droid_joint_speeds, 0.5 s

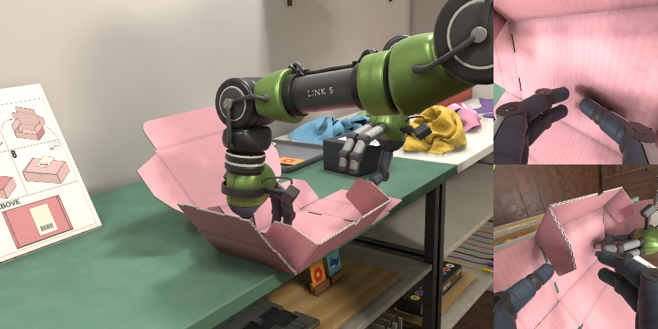R joints -8 -12 101 8 -83 -63, 422 -61 904, 27 72 -64, 19 61 77, 50, tips 0 -34 146, 12 33 147, -12 33 147. L joints -8 10 71 -6 -77 -91, 515 88 844, -5 -56 -83, 20 81 -56, 12, tips 0 13 144, 12 -16 146, -12 -16 146. Torso joints 778. Base. Camera 112 851 1189, 49 -83 -26, -87 -49 -6

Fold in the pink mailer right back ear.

[0.31, 0.28, -0.34, -0.04, 0.28, -0.85, 0.60, 0.000, 0.000, 0.000, 0.000, 0.000, 0.000, 0.000, 0.000, 0.000, 0.00, 0.00, 0.00, 0.00, 0.00, 0.00, 0.65, 0.000, 0.007, -0.001, 0.000, 0.000, 0.000, 0.000, 0.000, 0.000, 0.000, 0.000, 0.000, 0.000]
